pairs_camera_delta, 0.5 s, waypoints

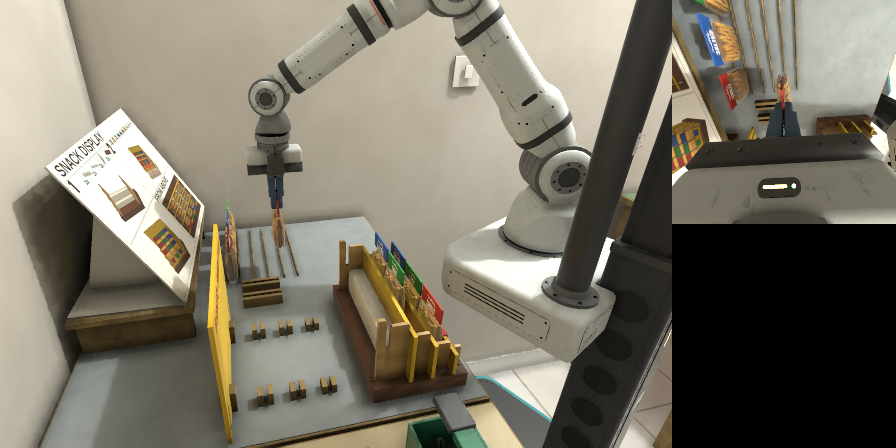R -128 -47 895, -1 89 45, 97 -10 21, 2. Base. Camera 537, 0 -89 -45

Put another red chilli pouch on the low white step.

position x=+116 y=-19 z=-165 rotation rx=-0.2 ry=+0.1 rz=-0.2 grip=-2 | base forward=+0 left=+0 turn_left=+0.0
